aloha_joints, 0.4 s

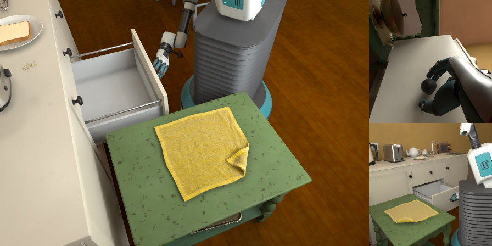R joints -36 22 106 5 31 -39, 283 -312 449, 78 -26 -57, 55 73 41, 48, tips 15 15 124, 23 78 125, 6 78 125, -10 40 66, -21 39 59. Torso joints 81. Camera 1096 311 1383, -53 -29 -80, -48 88 0
[-0.632, 0.385, 1.844, 0.093, 0.543, -0.677, 0.50, 0.015, 0.015, 0.124, 0.023, 0.078, 0.125, 0.006, 0.078, 0.125, -0.010, 0.040, 0.066, -0.021, 0.039, 0.059, 0.081]

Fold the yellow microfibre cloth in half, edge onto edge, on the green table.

[-0.660, 0.375, 1.862, 0.093, 0.559, -0.687, 0.50, 0.015, 0.015, 0.125, 0.023, 0.078, 0.125, 0.006, 0.078, 0.125, -0.010, 0.040, 0.066, -0.021, 0.039, 0.059, 0.081]
